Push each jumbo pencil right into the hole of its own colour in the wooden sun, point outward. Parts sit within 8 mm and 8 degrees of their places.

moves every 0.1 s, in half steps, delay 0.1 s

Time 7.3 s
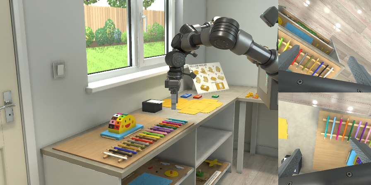C512 R565576728500600500480500402110e624498747 L538589595500600500480500402110e581505552

hold
B504500500
B515500500
B530500500
B544500501
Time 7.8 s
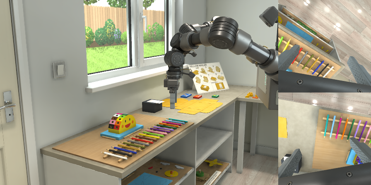C512 R562575729499600500480500402110e622498748 L536588596499600500480500402110e579505553

B553500501
B558500501
B559500501
B555500501
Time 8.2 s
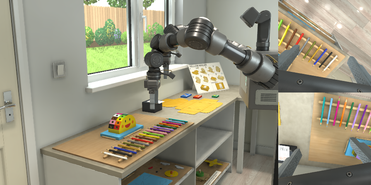C512 R538576733500600500481500402110e601498752 L511589600500600500480500402110e558506557

B547500501
B535500501
B521500500
hold
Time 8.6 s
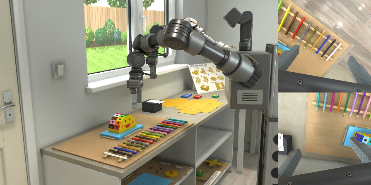C512 R519577737501600500481500402110e580498755 L493590603500600500481500402110e538505560

hold
hold
hold
hold
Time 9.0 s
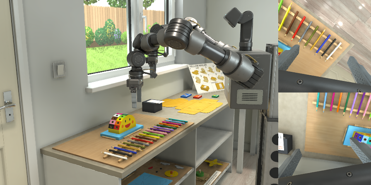C512 R520576736500600500481500402110e579498756 L494589603500600500481500402110e537505561

hold
hold
hold
L501516506500502500460
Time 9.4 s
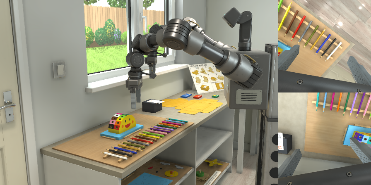C512 R519576737500600500481500402110e579498756 L493589604500600500481500402110e537505561

L494540515500504500460
L489568526500510500460
L488586534500516500460
L489598540500522500460
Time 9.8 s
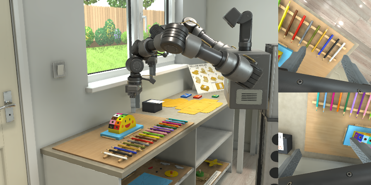C512 R519576737500600500481500402110e579498756 L492598607500600500476500403074e534510563

L489602540500524500460
L487602540500524502470
L487604540500524502500
L487602540502526500500
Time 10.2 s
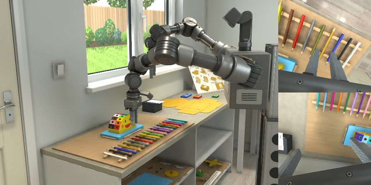C512 R519576737500600500481500402110e579498756 L490618615500600500461500408022e527522571

L489598538502526500500
L490582532500522502500
L493562523500516502500
L496532513e496532513
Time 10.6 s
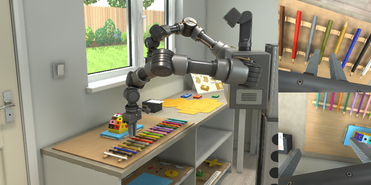C512 R519576737500600500481500402110e579498756 L487637622500600500446500416022e523536580

L499512504
hold
hold
hold
L500516500
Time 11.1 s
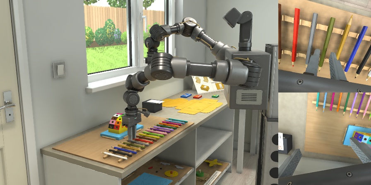C512 R519576737500600500481500402110e579498756 L487639623500600500445500417022e523540582

L500534500
L502540500
L500534500
L502524500
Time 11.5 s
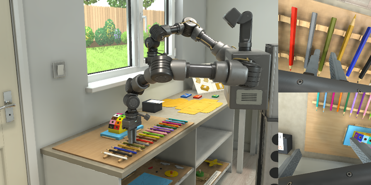C512 R519576737500600500481500402110e579498756 L487644623500600500445500417022e522544582

L500516500
L500508500
hold
hold
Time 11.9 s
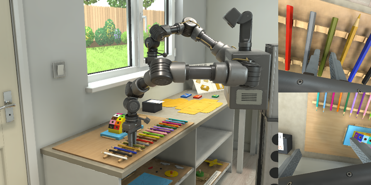C512 R519576737500600500481500402110e579498756 L487648623500600500445500417022e522547583

L502500500500500500478
hold
L500500500
hold
hold
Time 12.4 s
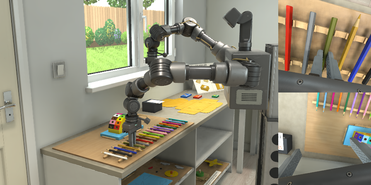C512 R519576737500600500481500402110e579498756 L487648623500600500445500417009e522547583

hold
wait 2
R505508495502488502460 L500492500
R509518491502474504460 L502480502500502500500
R513526488505464505460 L515464510504510503500
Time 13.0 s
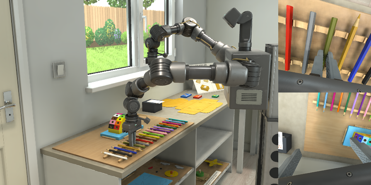C512 R520577736500600501486501401106e579498756 L487648623500600500445500417009e522547583

R515528488505462505460 L529452523509520507500
R518530486505460505460 L535440540514528512500e506448469
R518530484505460505460 L535436554514534514500
R518532486507460505466 L531434569514534514500
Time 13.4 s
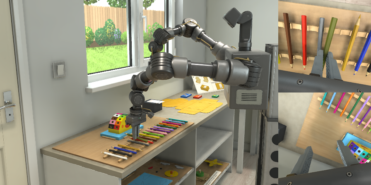C512 R523583733495600503512504401049e580499759 L492638629494600507433501426009e523539578

R517534488507460505500 L526440581514534514500
R516534486506460503500e500502502 L520444592514534516500
R516534484506460503500 L516448599512534517500
R518534484508460503500 L511450605512532519500e506472550
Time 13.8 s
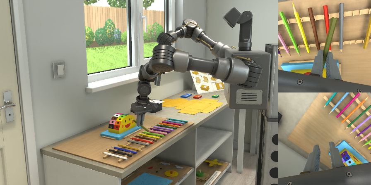C512 R526590731491599506539509408022e580500761 L497626645486597518417499444009e524531579

R518536484509460505500e491518507 L507456608510532519500e507476558
R518536486508460503500e487528510 L504462610511530521500e508482564
R518538486510460503500 L500468613511530521500e508492567
R518538484510460503500 L496474615509530523500e511496571
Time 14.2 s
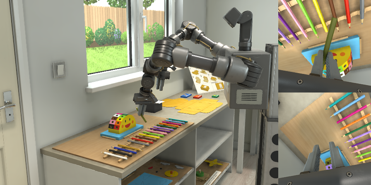C512 R530597727486599509562516423022e579503762 L498618666479593529408491462009e526527590

R520538483510460503500 L494478616509530523500e513502575
R520536483510460501500 L492484614509530525500e515506575
R520538483512460500500 L488490612507530525500
R518538484512460500500 L485498609507530527500
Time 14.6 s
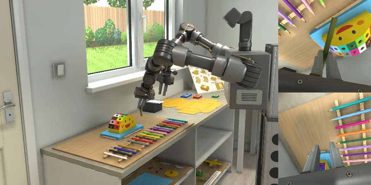C512 R533604724482598512580522444022e576506761 L497614689471587539404477481009e528527605

R518538484512462500500 L485506603507528527500
R518536484512462500500 L483514593508528529500
R518536484512462500500 L485520587506528530500
R518536484512462500500 L483530575504526530500e509564541
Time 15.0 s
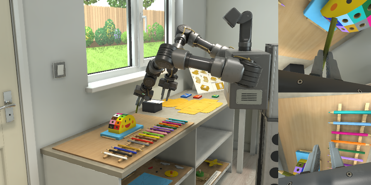C512 R537612721478596515592526470022e571509757 L494615709465580549408460499009e532532619

R518538484514462500500 L482540565504526530500e503580528
R518536484516460500500 L480552547504524532500e500586512
R518536484516460500500 L480556531504522530500e499574508
R518534486514462498500 L486550516503516524500e502560502
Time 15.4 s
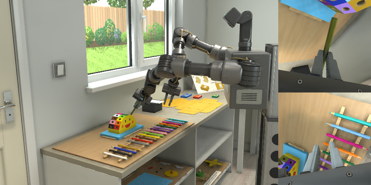C512 R541619718473595518596528498022e566513752 L491623722459571558419442513009e533546626

R518532486516464498500 L491540507502512516500e500546500
R516532486516464498500 L496524502501506510500e500526498
R516532486516462498500 L498510498500502504500e500510498
R516530486516462498500 Le500502498
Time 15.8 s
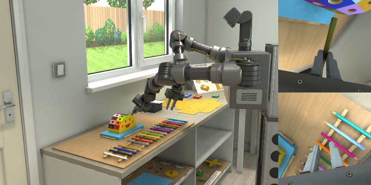C512 R544626715469593520593525525022e560518745 L489630724456565561427434518009e533555626

R517530488518462498500
R517528488518462498500
R515528488520464498500
R513526488520464498500
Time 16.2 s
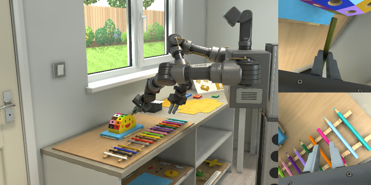C512 R547632713465591523584519552022e555524736 L489630723456566561427434518009e533556626

R513524488520464498500
R513522490520464496500e486518439
R513520492520464496500e488512437
R509516493518468496500
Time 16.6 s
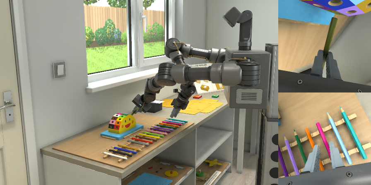C512 R550637711461589526568509573022e551530725 L489630723456566561427434518009e533556626

R507514493516472498500
R505510495512482499500
hold
hold
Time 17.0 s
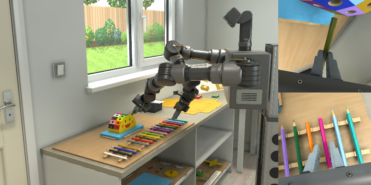C512 R551639710458587528555500583022e549533716 L489630723456566561427434518009e533556626

hold
L498500496
L495502493
R500500500 L495504489
L495504489
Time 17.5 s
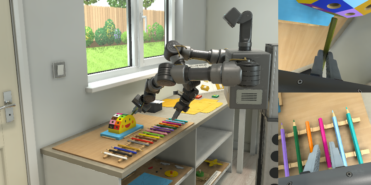C512 R551639710458587528555500583022e549533715 L488630722456566561427434518009e533556625

L493504491
L495504493
L497502494
hold
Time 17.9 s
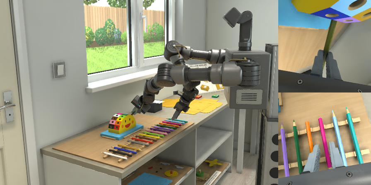C512 R551639710458587528555500583022e549533715 L487631721456566561427434518009e532557624

L500500498
hold
hold
R496524502
R493546505
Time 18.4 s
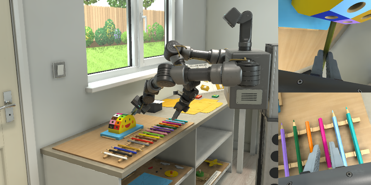C512 R551639710458587528555500583022e549533715 L487631720456566561427434518009e532557623

R493552507
R495542505
R498528502
R500520500
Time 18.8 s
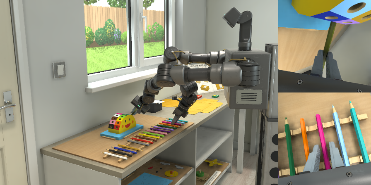C512 R550649711458587528555500583022e548542718 L487631720456566561427434518009e532557623

R500514500 L498500496
R502516498 L495504493
R500522500 L488508483
R502528500 L483512476
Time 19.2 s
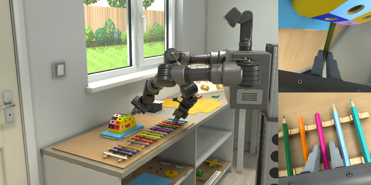C512 R550650711457586528555500583022e548545718 L487631720456565562427434518009e532557623

R502530500 L478516472
L479516474
L484512484
hold
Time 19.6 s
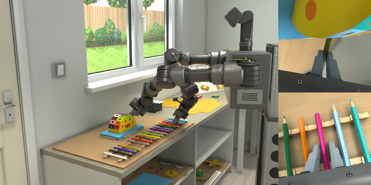C512 R550650711456585529555500583022e548545717 L484633715456565562427434518009e530558620

L494504497
hold
hold
hold
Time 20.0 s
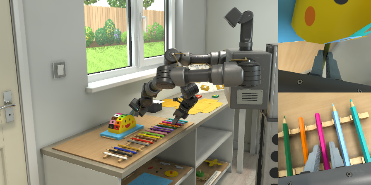C512 R550650711456585529555500583022e548545717 L484634714456565562427434518009e530559619

L496504497
L493506495
R500526500
R500522500 L496504497
R500510500
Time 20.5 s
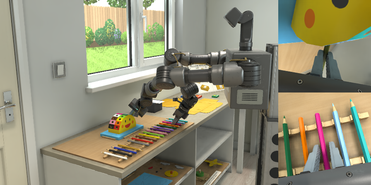C512 R550650711457585529555500583022e548545717 L483634714456565562427434518009e530559618

R502496500
R502490500
R500488498 L495502495
Re502486500
